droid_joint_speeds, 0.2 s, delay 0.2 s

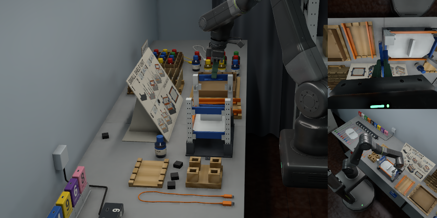R joints 42 37 83 7 54 129, 424 -385 227, 14 0 -99, -8 100 -1, 7. Torso joints 526. Base. Camera 283 1454 936, 17 -89 -42, -98 -17 -5

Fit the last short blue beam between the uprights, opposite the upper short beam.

[-0.06, -0.05, 0.10, -0.03, -0.08, 0.29, 1.00, 0.000, 0.000, 0.000, 0.00]
